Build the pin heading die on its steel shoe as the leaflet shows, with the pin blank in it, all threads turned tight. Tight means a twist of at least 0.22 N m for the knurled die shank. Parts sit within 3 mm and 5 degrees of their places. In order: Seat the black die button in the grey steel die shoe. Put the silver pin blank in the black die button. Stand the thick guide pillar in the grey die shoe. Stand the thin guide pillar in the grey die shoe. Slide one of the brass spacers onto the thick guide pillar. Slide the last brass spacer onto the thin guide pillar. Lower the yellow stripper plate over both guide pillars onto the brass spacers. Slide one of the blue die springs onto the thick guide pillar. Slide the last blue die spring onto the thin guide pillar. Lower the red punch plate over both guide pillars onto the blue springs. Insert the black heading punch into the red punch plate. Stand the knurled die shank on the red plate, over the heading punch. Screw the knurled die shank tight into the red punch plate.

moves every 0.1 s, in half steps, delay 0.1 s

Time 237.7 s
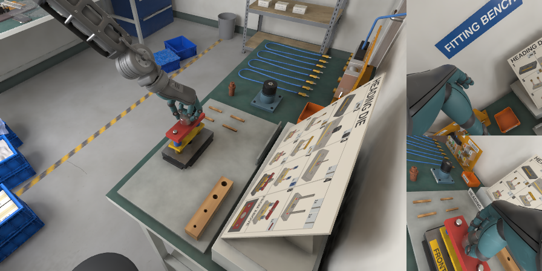C547 R483626382500600501599500488024t515527624i525565625m506568625r490543556e405506382 L580541417500600499417500556096t515512623i521394624m504394625r487393622e611501507

R500498500498568498500e512500487
R500498500498574498500
R502498500498588500500
R502498498500600500500t506536484
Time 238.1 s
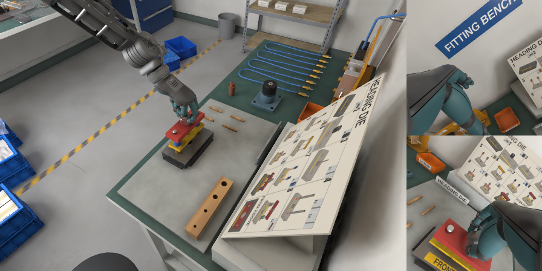C547 R483626382501600500577500436024t514527624i525565625m506568625r490543556e411507376 L580541417500600499417501556096t515512623i521394624m504394625r487393622e611501507

R502498498500608500500
R500498498498610500500e605550438
R502498500498612500500e581558460
R500498502500612500500
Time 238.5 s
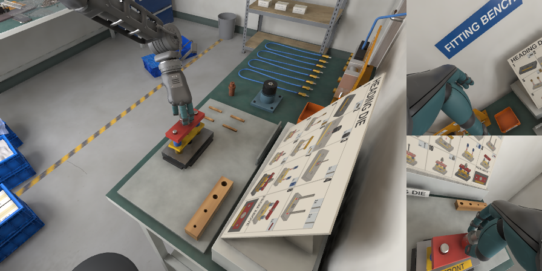C547 R483627382501600500509500400024t516527624i525565625m506568625r490543556e430517363 L580541417500600499417501556096t515512623i521394624m504394625r487393622e611501507

R500498502500616502500
R502496500498600502500
R502496500500558502500
R500498500500520500500
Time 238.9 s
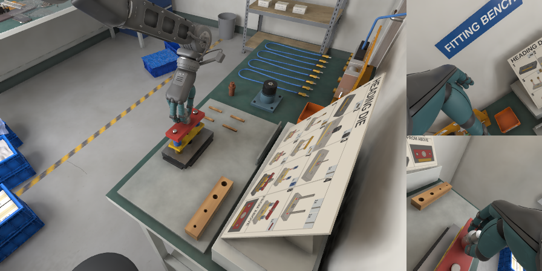C547 R483627382500600500445500416024t516527624i525565626m506568625r490543556e440525361 L580541417500600499417501556096t515512623i521394624m504394625r487393622e611501507

Ri495481493
hold
hold
Rt505535485i498481493
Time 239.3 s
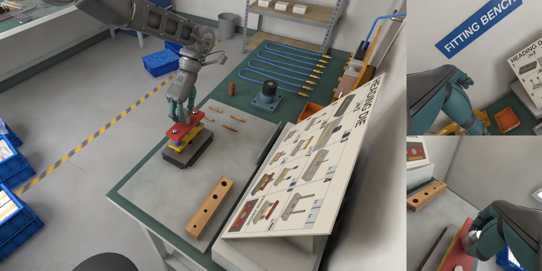C547 R483627382500600499444499417024t516527624i523566626m505568625r490543556e441525361 L580541417500600499417501556096t515512623i521394624m504394625r487393622e611501507

R498496500t503527490i499485495m500485494
Rt502526491i499486495m500486495
hold
hold
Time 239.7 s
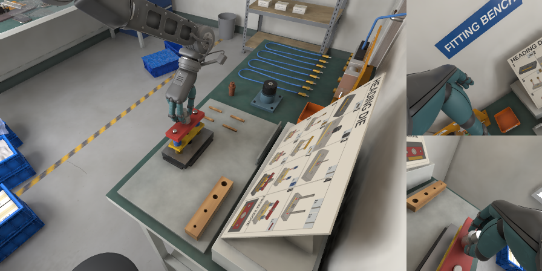C547 R482627382500600499444500417025t517527624i524566625m506568626r490543556e440525361 L580541417500600499417501556096t515512623i521394624m504394625r487393622e611501507

Rt501517495i498491497m500491497
Rt500504499i499498499m500498499
Rt500499500i500502500m500502500
Rt500497500i500503500m500504500
Rt500493500i500506500m500506500r500500501
Rt499491500i500510500m500508500r500499505
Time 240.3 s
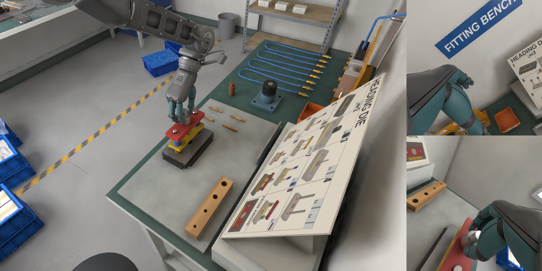C547 R482626382500600499444500417031t517524625i524569625m506571626r490543556e440524361 L580541417500600499417501556096t515512623i521394624m504394625r487393622e611501507

Rt499494499i500506500m500504499
Rt499498500m501501499r500499505
Rr500499505
Rt499501500r500499505
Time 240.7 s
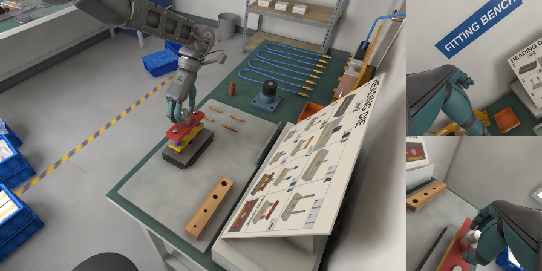C547 R482626382500600499444500417044t516517624i524576625m506576625r490542561e440524361 L580541417500600499417501556096t515512623i521394624m504394625r487393622e611501507

Re509496496
Rr500499502
Re511492494
R498502500
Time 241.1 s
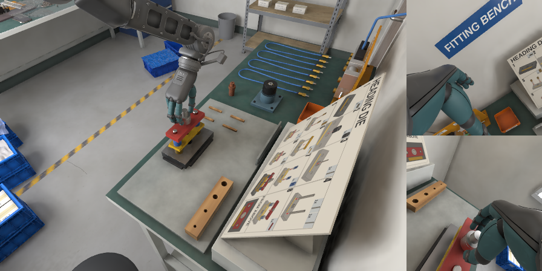C547 R482626382500600499444500417043t515518624i524576625m507576625r490540566e442523360 L580541417500600499417501556096t515512623i521394624m504394625r487393622e611501507

R500504500502476502500e483500506
R500504500502432502500
R498500500500400500500
R500498498500388500500
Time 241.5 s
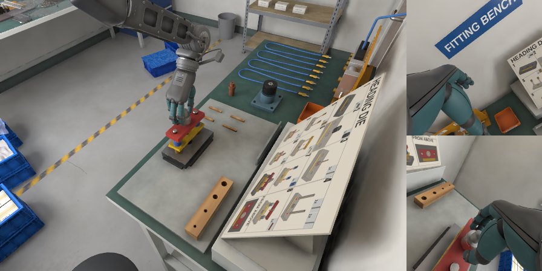C547 R482627382500600500473500404043t515518624i524576625m507576625r490540566e435521362 L580541417500600499417501556096t515512623i521394624m504394625r487393622e611501507

R500500500500388500500
R498500502500388500500
R498500502500386500500
R498500500502386500500e439442538
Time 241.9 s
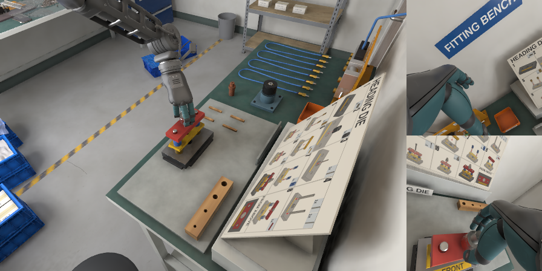C547 R483627382500600500552500415043t515518624i524576625m507576625r490540566e420509368 L580541417500600499417501556096t515512623i521394624m504394625r487393622e611501507

R500498500502390500500
R500498500502394498500
R498498500502410500500
R496500499500442502500
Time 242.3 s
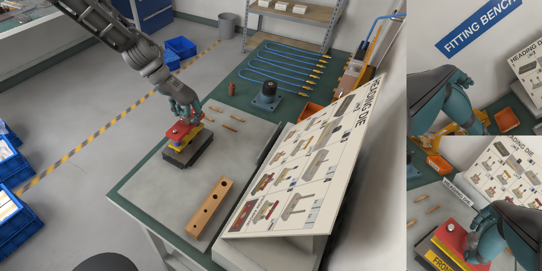C547 R483627382501600500597499476043t515518624i524576625m507576625r490540566e414501374 L580541417500600499417501556096t515512623i521394624m504394625r487393622e611502507

R498500498500470500500
R500500500500484500500e486508511
R500500500502486500500
R499498496500486500500
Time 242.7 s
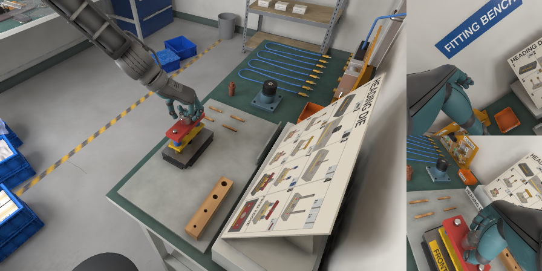C547 R482626382500600500600500499043t515518624i524576625m507576625r490540566e411503376 L580541417500600499417501556096t515512623i521394624m504394625r487393622e611502507

R497500495498486500500e471518529 Le502500500
R500500502500484500500e466528540
R503502505502484500500
R502502502502484500500
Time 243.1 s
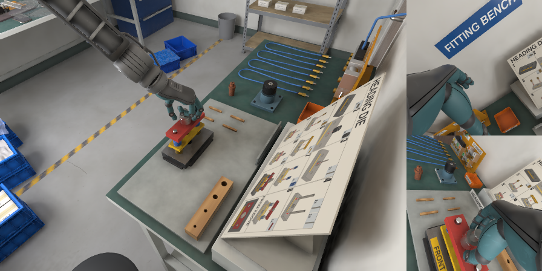C547 R482627382500600499599500511043t515518624i524576625m507576625r490540566e404508383 L580542417500600499417501556096t515512623i521394624m504394625r487393622e611502507

R502500500500486500500e495512507
R500498500500486500500
R500498500500484500500
R500500500500484500500
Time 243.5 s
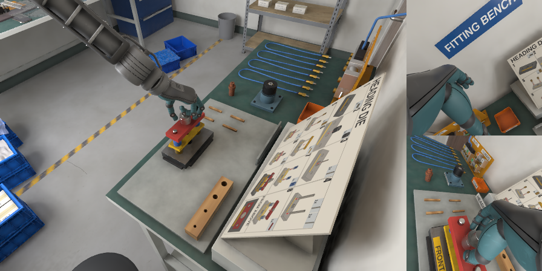C547 R482627382500600500598500522043t515518624i524576625m507576625r490540566e403510385 L580541417500600499417501556096t515512623i521394624m504394625r487393622e611502507

R502500500500480500500e508502490
R500500498500450502500e528498467
R499500496500414502500e558492436
R501498496500394500500e581488419
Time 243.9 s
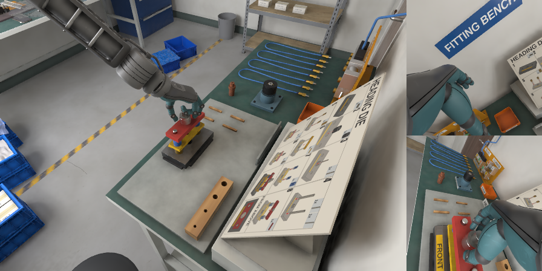C547 R482627382500600500587501549043t515518624i524576625m507576625r490540566e409510378 L580541417500600499417501556096t515512623i521394624m504394625r487393622e611502507

R502500500502388500500
R503502503502388500500
R504500501500388500500
R502500500500388502500e572520464
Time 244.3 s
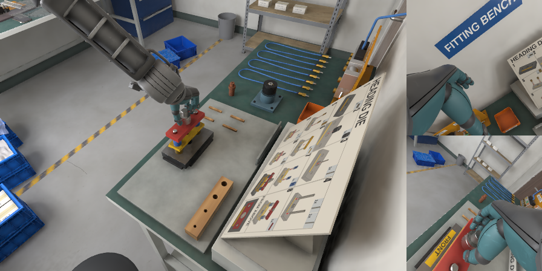C547 R482627382501600500524499597043t515518624i524576625m507576625r490540566e426510365 L580541417500600499417501556096t515512623i521394624m504394625r487393622e611502507

R500500500498390502500
R498502500498390502500
R502500498498388500500
R503500497500388500500
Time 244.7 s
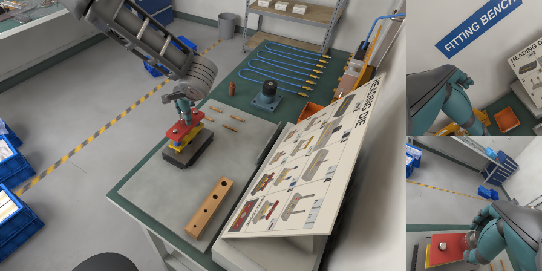C547 R482627382500600500445500583043t515518624i524576625m507576625r490540566e440515359 L580541417500600499417501556096t515512623i521394624m504394625r487393622e611502507

R502500500500390500500
R500500500498390500500
R500500500498390500500
R500500502498390502500e520522500
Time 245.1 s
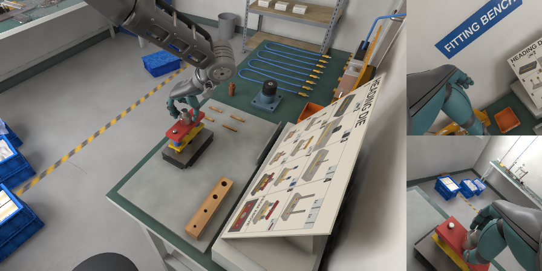C547 R482627382500600500401500516043t515518624i524576625m507576625r490540566e449519357 L580541417500600499417501556096t515512623i521394624m504394625r487393622e611502507

R500500502500388500500
R498500502500390500500
R500500500500394500500e479508507
R502500502498430500500
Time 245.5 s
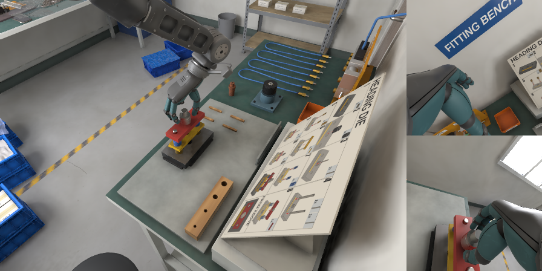C547 R482627382500600501421500439043t515518624i524576625m507576625r490540566e448522358 L580541417500600499417501556096t515512623i521394624m504394625r487393622e611502507

hold
R502500498500496498500
hold
hold
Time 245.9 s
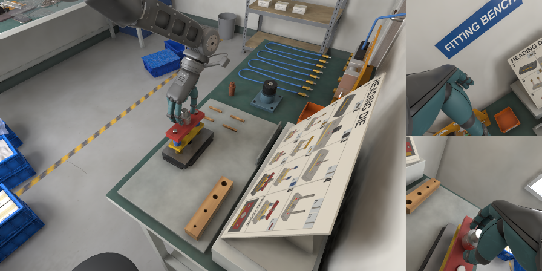C547 R482627382500600500436500423043t515518624i524576625m507576625r490540566e447522358 L580541417500600499417501556096t515512623i521394624m504394625r487393622e611502507

hold
hold
hold
R500502500
hold
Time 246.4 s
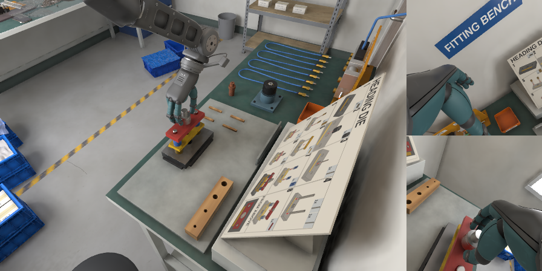C547 R482627382500600500436500424043t515518624i524576625m507576625r490540566e447522358 L580541417500600499417501556096t515512623i521394624m504394625r487393622e611502507

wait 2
Rt500505500i500495500m500495500
R502498500
Ri500495500m500495500
Rt500504500i500495500m500495500
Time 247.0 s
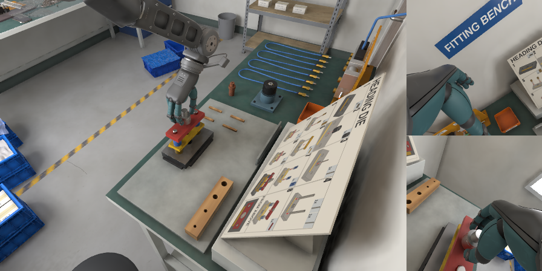C547 R483627382500600500436500424035t515522624i524572625m507572625r490540566e447522358 L580541417500600499417501556096t515512623i521394624m504394625r487393622e611502507

Ri500495500m499500500
Rt500504500i500495500m500501500
Rt500504500i500499500
R500500500t500501500
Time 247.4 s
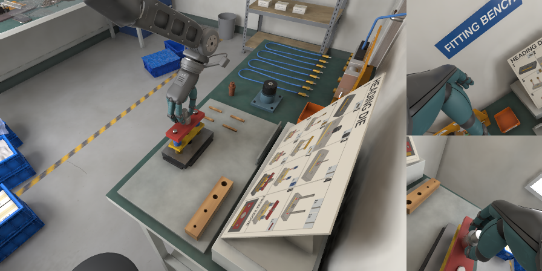C547 R483627382500600500436500424029t515526625i524569626m506572625r490540566e447522358 L580541417500600499417501556096t515512623i521394624m504394625r487393622e611502507

Rt501510497i499493498m500494498r500500499
R500500500500508500500t502521493i498487496m499489496r500500497
R500500500500546500500t503530489i498483495m499485495
R500500498500588500500t502523492i498486496m500489496r500500497
R500498498500608500500r500500497
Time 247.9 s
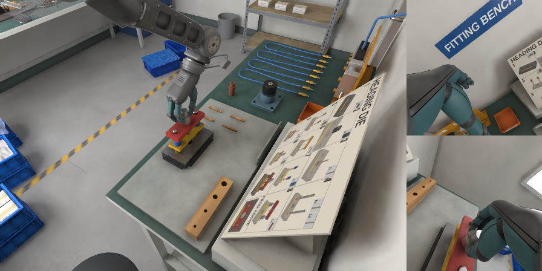C547 R483627382500600500420500440025t514528624i524567625m506569624r490540563e448522358 L580541417500600499417501556096t515512623i521394624m504394625r487393622e611502507

R500498500500612500500t504527491i497485496m500488496r500500497
R500498502500612500500t505530489i497483495m499486495r500500497
R500500502502610500500t505533486i497481494m499484494r500500497
R500500502502610500500i497481493e468480505
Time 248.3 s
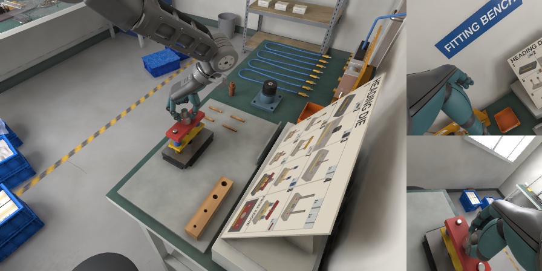C547 R483627382500600499402500518025t514528624i524567626m506569625r490540560e445521359 L580541417500600499417501556096t515512623i521394624m504394625r487393622e611502507

R500498502500610500500r500501498
R500498502500610498500
R498500502502610498500t504530488i497482494m500486495r500501498
R500500500502612498500t504523493i498486496m500489497r500501499
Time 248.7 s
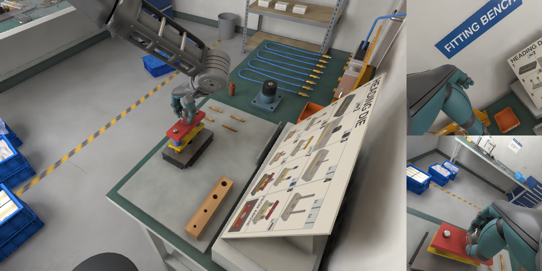C547 R482627382500600500446500584025t514528624i524566625m506569625r490541557e435516361 L580541417500600499417501556096t515512623i521394624m504394625r487393622e611502507

R500498500500610500500
R500498500500610500500t504523492r500502499
R500500500500610498500t504527490i497485495m500488495
R500500500500610498500t503526491m500489496
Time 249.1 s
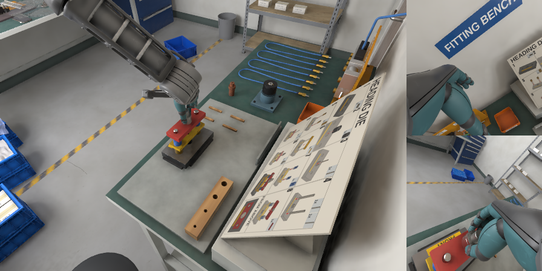C547 R483627382499600500525500597025t515527624i524566625m506569625r490543556e424509366 L580541417500600499417501556096t515512623i521394624m504394625r487393622e611502507

R500500500498610498500t503527490m500488495e450466533 Le502500500
R500498500498610498500t503525491m499489496
R500498500498608498500t504527490m499488496
R500500498498594500500t504530488i497483494m500486495
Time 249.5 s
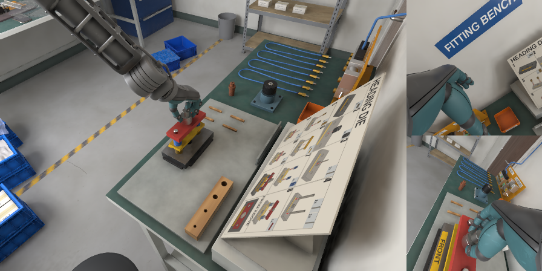C547 R483627382500600500588500548025t515528624i524566625m506569625r490543555e414503373 L580541417500600499417500556096t515512623i521394624m504394625r487393622e611502507

R500500498498578500500t505533486i497481493m500485494
R498500498498570500500t504530488i498482494m500486495
R498500500500562500500t504526490i498484495m500488495e462522543
R500500500500556498500t504529488i497482494m500486494e490506510
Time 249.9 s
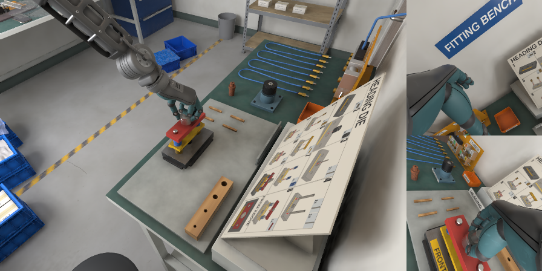C547 R482627382499600500600501491025t515528624i525566625m506569625r490543555e404507383 L580541417500600499417501556096t515512623i521394624m504394625r487393622e611502507

R500498498500552498500t503524491i497485495m500489496e511494485
R500498498498552498500t503523492i497486496
R502498498498564500500
R502498498500584500500
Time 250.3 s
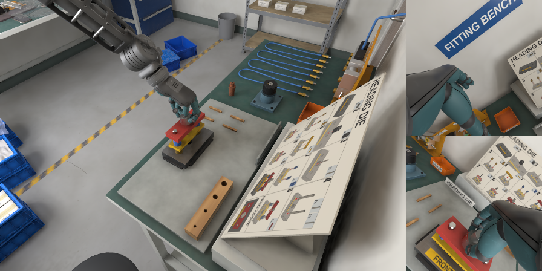C547 R483627382500600500588499453025t515528624i524567625m506569625r490543555e409507378 L580541417500600499417501556096t515512623i521394624m504394625r487393622e611501507

R501496496500600500500t504525491i498485495
R501496496498608500500t504529489i497483494m499487495
R500498498498602500500t504532487i497481493m499485494e596546444
R500498500498580500500t505533486e558546475
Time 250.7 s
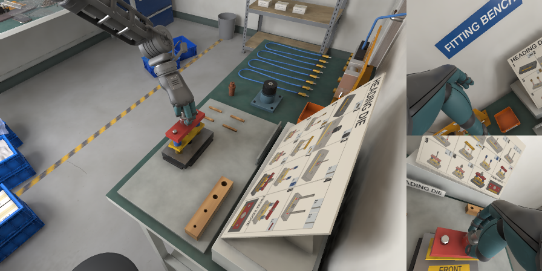C547 R483627382501600500535500406025t515528624i524566625m506569625r490543555e428514364 L580541417500600499417501556096t515512623i521394624m504394625r487393622e611502507

R498498500498564502500
R498498498500562502500t505531488i497482494m500486495
R502498498500558500500t503523493i497486496m500490497
R500496498498556500500t503523492
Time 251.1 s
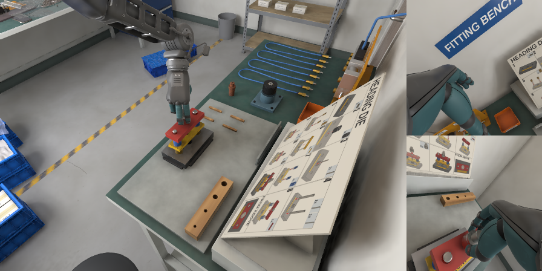C547 R483627382500600500486500401025t515528624i524566625m505568625r490543555e435521362 L580541417500600499417501556096t515512623i521394624m504394625r487393622e611501507

R500496500498556500500
R502498500500556500500
R500498498500546500500
hold
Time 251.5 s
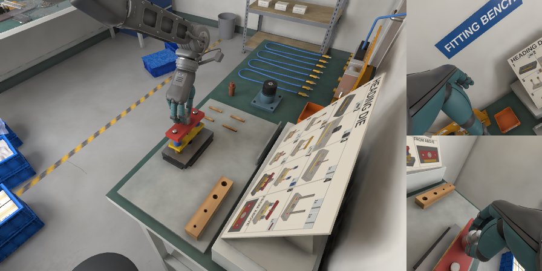C547 R483627382500600500448500415025t515527624i523567626m505569625r490543555e441525361 L580541417500600499417501556096t515512623i521394624m504394625r487393622e611501507

R498496500500506502500
hold
hold
Rt502517495i499490497m500492497
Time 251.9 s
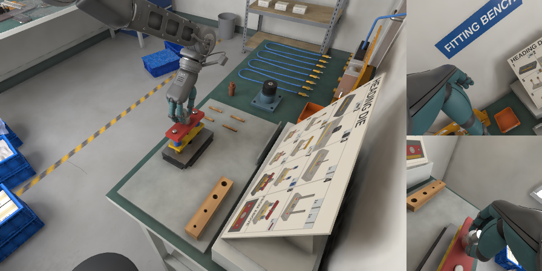C547 R483627382499600500443499418025t515528624i523567626m505569625r490543555e441525361 L580541417500600499417501556096t515512623i521394624m504394625r487393622e611501507

Rt501505499i500497499m500498499
Rt500499500i500501500m500501500
Rt500497500i499504500m500503500
Rt500494500i499506500m500505500
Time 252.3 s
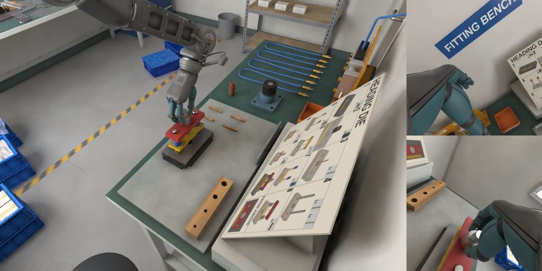C547 R483627382499600500443499418030t515525624i524569626m505571625r490543555e441525361 L580541417500600499417501556096t515512623i521394624m504394625r487393622e611501507

Rt500491500i500509500m500508500r500498505
Rt500493500i500506500m501504500r500499505
Rt500497500i500502500r500499505
Rr500499505
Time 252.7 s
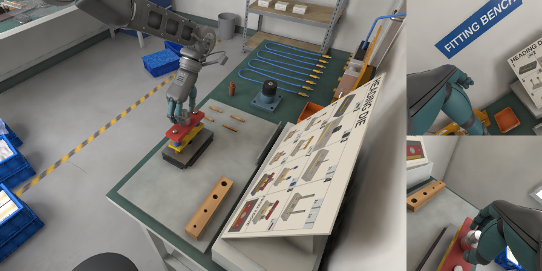C547 R483626382499600500443499418044t515517624i523577626m506577625r490542560e441525361 L580541417500600499417501556096t515512623i521394624m504394625r487393622e611501507

R500502498r500499505
R500504498500490500500r500499504
R500504500500456500500
R500502502502422500500
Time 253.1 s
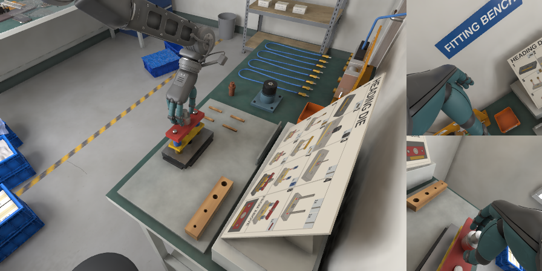C547 R483627382500600500455499411044t515517624i523576626m506576625r490541566e439524361 L580541417500600499417501556096t515512623i521394624m504394625r487393622e611501507

R498500500502404500500
R500498500500400500500
R498498502500400500500
R498500502502402500500
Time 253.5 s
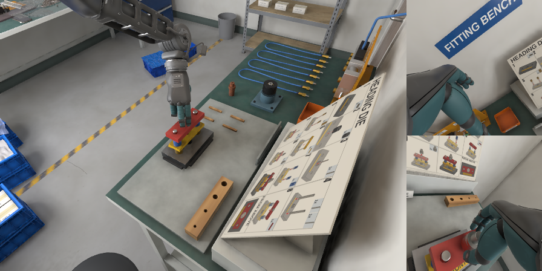C547 R483627382499600500524500403044t515517624i523576626m506576625r490541566e427516365 L580541417500600499417501556096t515512623i521394624m504394625r487393622e611501507

R500500500502402500500
R500500500500400498500
R500500500500400498500
R498500500502410500500
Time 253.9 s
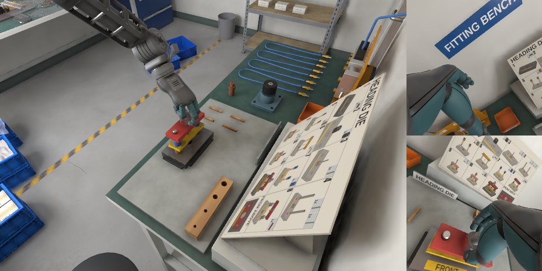C547 R483627382500600499583499443044t515517624i523576626m506576625r490541566e417505370 L580541417500600499417501556096t515512623i521394624m504394625r487393622e611501507

R498500498502446500500
R498500498502480500500
hold
hold
